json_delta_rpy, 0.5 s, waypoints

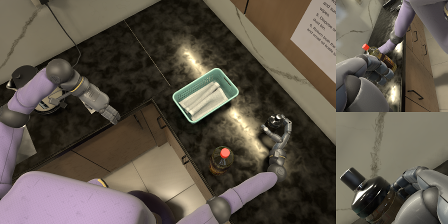R 637 -595 66, 78 63 -4, 63 -78 0, 71, tips 17 -3 106, 26 84 107, 7 84 107. L 452 15 319, 0 0 -100, 25 97 0, 83, tips 17 11 104, 26 -92 107, 7 -92 107. Camera 203 -340 1108, 35 17 -92, 24 -97 -8

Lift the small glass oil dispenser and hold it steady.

{"right": {"position": {"x": 23.9, "y": 19.4, "z": -6.6}, "rotation": {"roll": -0.4, "pitch": 0.6, "yaw": 0.1}, "grip": 0.71, "thumb": {"thumb_x": -0.1, "thumb_y": 1.7, "thumb_z": 0.1}, "index": {"index_x": 0.0, "index_y": -9.5, "index_z": 0.0}, "middle": {"middle_x": 0.0, "middle_y": -9.5, "middle_z": 0.0}}, "left": {"position": {"x": -0.3, "y": -0.2, "z": 0.2}}}
